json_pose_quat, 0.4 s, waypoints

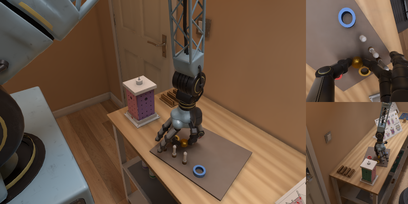R 583 100 873, 1 0 -100, -86 51 -1, 25, tips 0 -25 175, 30 101 174, 0 24 178, -30 104 172. Base. Camera 158 -308 1474, 46 68 -57, 81 -58 -3
{"arm": {"position": [0.583, 0.100, 0.873], "rotation": [0.003, -0.495, 0.869, -0.003], "gripper": 0.025, "thumb": [0.000, -0.025, 0.175], "index": [0.030, 0.101, 0.174], "middle": [0.000, 0.024, 0.178], "ring": [-0.030, 0.104, 0.172]}, "base": [0.000, 0.000, 0.000]}

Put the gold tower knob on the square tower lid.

{"arm": {"position": [0.583, 0.134, 0.967], "rotation": [0.003, -0.495, 0.869, 0.001], "gripper": 0.011, "thumb": [0.000, -0.004, 0.167], "index": [0.030, 0.099, 0.175], "middle": [0.000, -0.007, 0.165], "ring": [-0.030, 0.098, 0.175]}}
